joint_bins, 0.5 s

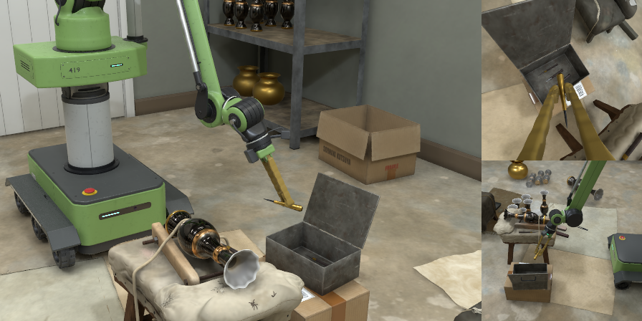R joints -14 70 160 11 64 -66, 836 248 360, 39 27 -88, 91 -26 32, 10. Torso joints 21. Camera 1983 -653 1026, -78 51 -36, 55 84 1

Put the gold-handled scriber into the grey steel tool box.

104 156 123 88 151 107 0 128
